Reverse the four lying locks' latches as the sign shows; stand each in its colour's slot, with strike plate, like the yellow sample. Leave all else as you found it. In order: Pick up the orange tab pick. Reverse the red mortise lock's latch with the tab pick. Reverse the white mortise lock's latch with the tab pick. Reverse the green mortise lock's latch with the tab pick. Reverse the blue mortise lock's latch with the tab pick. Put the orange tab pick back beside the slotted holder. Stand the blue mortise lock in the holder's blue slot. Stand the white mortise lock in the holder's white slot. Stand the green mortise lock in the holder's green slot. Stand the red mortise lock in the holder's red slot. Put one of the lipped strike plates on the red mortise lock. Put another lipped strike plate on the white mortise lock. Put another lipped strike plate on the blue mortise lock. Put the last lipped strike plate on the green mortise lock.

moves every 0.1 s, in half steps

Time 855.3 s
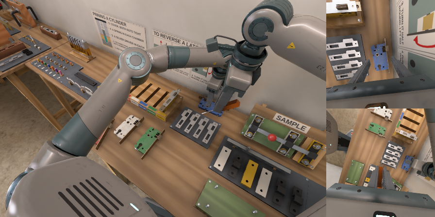C551 R544603332492600503537500593015e609557274 L562658390506599509553489584080e476583358

hold
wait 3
L496496500
hold
hold
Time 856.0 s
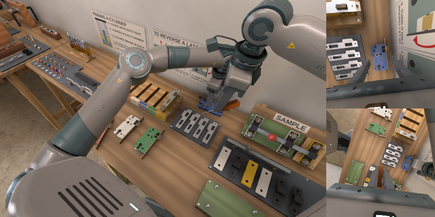C551 R544603332492600503537500593015e609557274 L562658391506599510553488584080e476583358

L496498498
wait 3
L496508500
L496520500
L496540500
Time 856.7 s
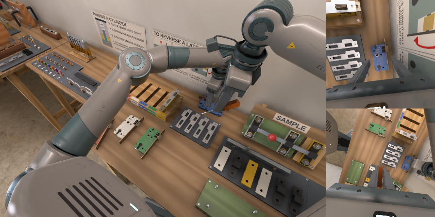C551 R544603332492600503537500593015e609557274 L562659391506599510554488584080e476584359

L498556502500498500500
L498564502
L498562500
L496550498
